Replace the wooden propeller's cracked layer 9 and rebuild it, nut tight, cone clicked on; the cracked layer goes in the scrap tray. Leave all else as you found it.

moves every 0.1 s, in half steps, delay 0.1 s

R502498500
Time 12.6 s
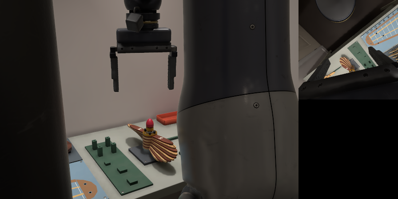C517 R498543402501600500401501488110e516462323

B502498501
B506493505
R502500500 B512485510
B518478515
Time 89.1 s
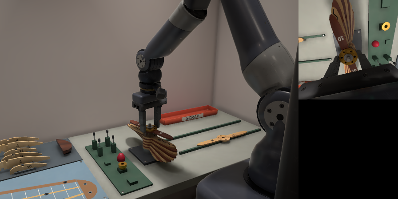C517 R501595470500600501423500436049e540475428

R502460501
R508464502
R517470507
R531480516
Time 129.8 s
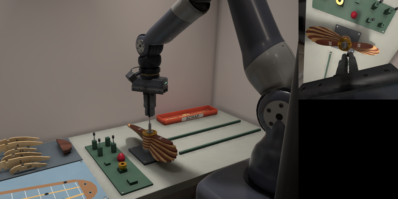C517 R501585476500600500410500543007e543473426

R502520501
R504540501
R502544501
R502538501501500503500
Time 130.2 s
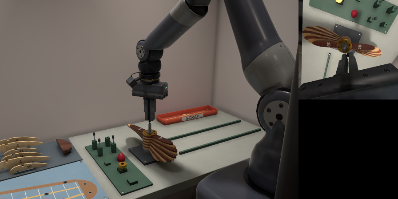C517 R501591476501600500410501543007e542474428

R502532501
R502524501
R503514499
hold
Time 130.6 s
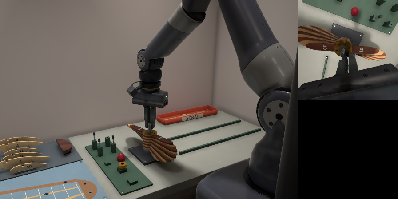C517 R501597476499600501410499543007e539477431

hold
hold
R503498499500500500510
R503498499500500500508
hold
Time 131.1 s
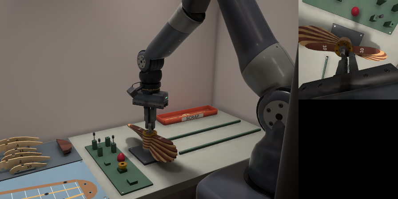C517 R501597476500600501410499543012e539477431

hold
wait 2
R500470500
R496442499
R471444491
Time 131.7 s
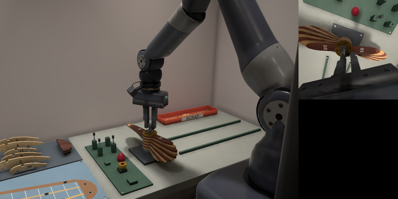C517 R501595476500600501410499543015e540476430

R440464483
R413482476
R404494473
R398502471
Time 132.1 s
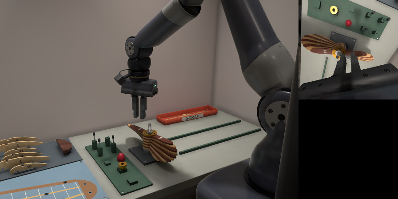C517 R490587473500600501410499543015e537475426

R399506474
R403520475
R411536476
R438552482500500500500
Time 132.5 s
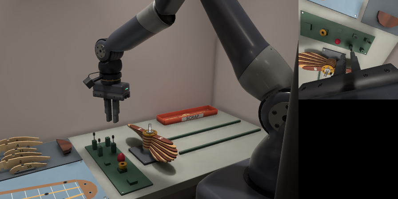C517 R470588468500600501410500543015e525483426

R470556490
R490546497
R500530500
R502518501
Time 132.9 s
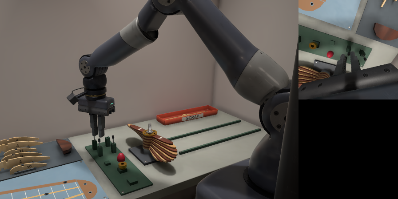C517 R459600465501600501410500543015e516491427

R503514499
hold
hold
R502498501500500500492
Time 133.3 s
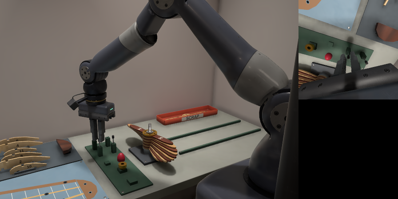C517 R458603465500600501410500543015e515493428

hold
R504498499
hold
hold
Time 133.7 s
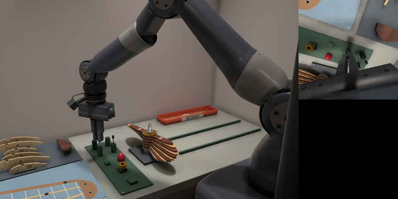C517 R458603465500600501410500543007e515493428

R502498501499500502497
hold
R503498499500500500500
hold
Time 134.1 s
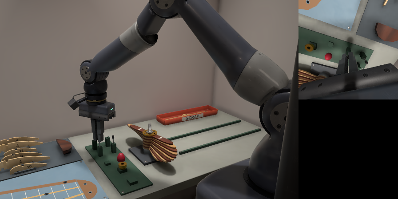C517 R458603465500600500410499543007e515493428

R503494499
R503480499
R502466501
R502454501
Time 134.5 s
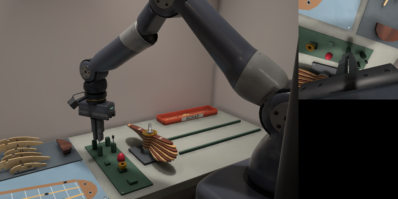C517 R459602465500600500410500543007e515492428

R503446499
R503436499
R506430500
R521428500
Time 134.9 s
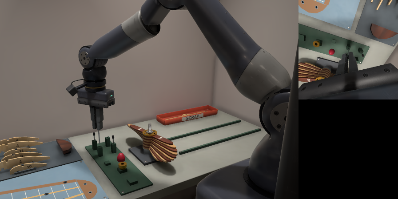C517 R458591465500600501410500543007e519487425

R540434500
R568450499
R590472500
R601488501
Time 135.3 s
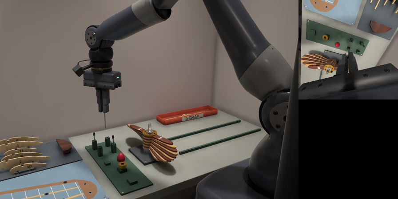C517 R467577465500600501410499543007e528479422

R604494502
R604498502
R599502500
R580516500
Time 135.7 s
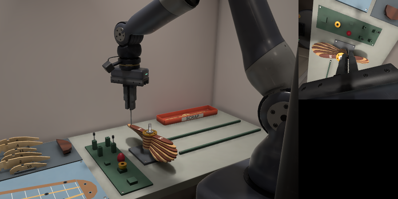C517 R488576465499600501410499543007e542470419

R556528501
R530530499
R511524499
R503514499
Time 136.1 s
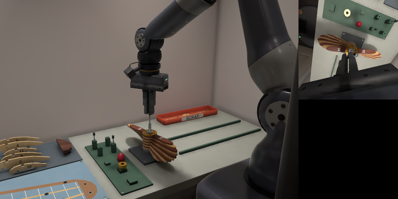C517 R500580465500600500410500543007e547468418

hold
hold
hold
R500502500
R497506501
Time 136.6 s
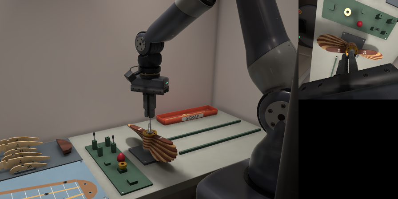C517 R501583465500600500410500543007e546469419

R499508502
R502508501
R503506499
R501506498
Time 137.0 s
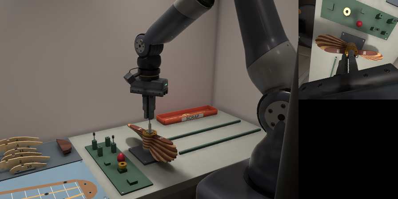C517 R500584465500600500410500543007e545469420

hold
hold
hold
R502520501
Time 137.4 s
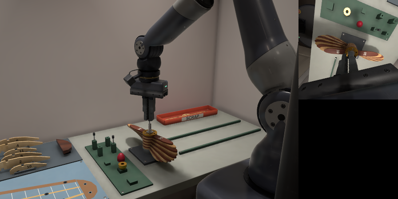C517 R500585465500600500410500543007e544470420

R502540501
R504546501
R502538501
R503530499
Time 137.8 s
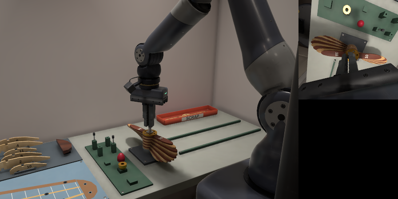C517 R500591465500600500410500543007e541472423

R503524499
R503514499
hold
hold
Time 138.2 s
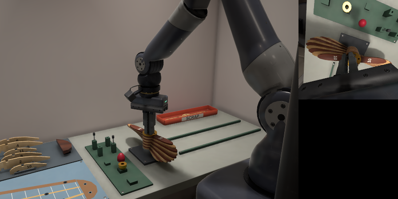C517 R501597465500600500410500543007e539474426

hold
R502498501500500500508
hold
hold
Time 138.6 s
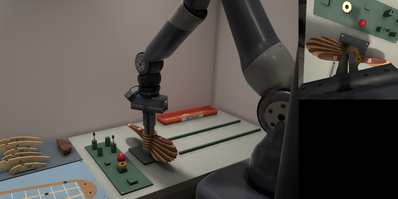C517 R501597465500600500410500543011e539474426

hold
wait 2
R503470499
R498442499500498500500
R480444504500484500500
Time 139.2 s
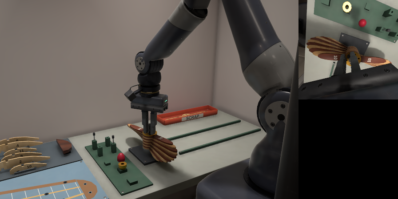C517 R501595465500600500410500543015e540473425

R459464510500470500500
R438484516500466500500
R424494520500464500500
R418498520500462500500
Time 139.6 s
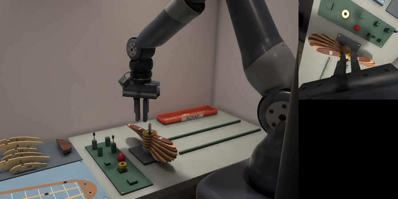C517 R492587467500600501404500527015e539473423

R420500520500464500500
R422500521499464502500
R422500521499464502500
R422504519502464501500
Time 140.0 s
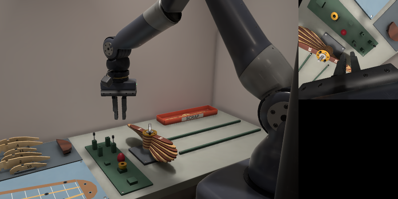C517 R474587472500600500400500499015e528481427

R424514520502464501500
R429528519499464502500
R440542516499464502500
R463548509500464500500
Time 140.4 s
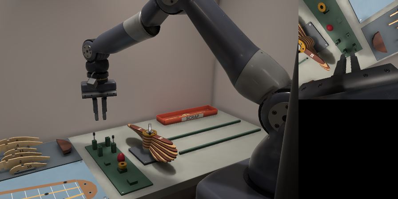C517 R457590477500600500404500472015e518492432

R482546503502466501500
R496536501501478503500
R502524501
R504516501
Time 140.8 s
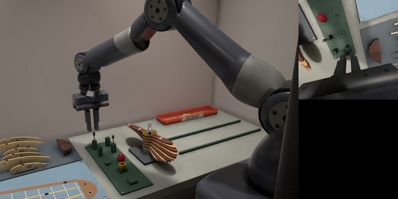C517 R452600478500600501413500451015e512501434

R503512499
R503506499
hold
hold
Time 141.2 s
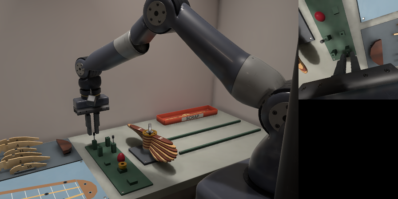C517 R452603478500600501413500451015e511502435

R503496499500500500492
hold
hold
hold
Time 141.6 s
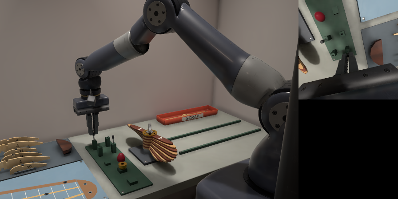C517 R452603478500600501413500451007e511502435

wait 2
R502480501
R502464501
R503450499
R504446499
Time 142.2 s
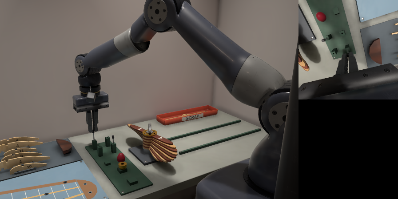C517 R452600478500600501413500451007e512500434

R503436499
R504432499500498500500
R511434497500484500500
R524442497500472500500
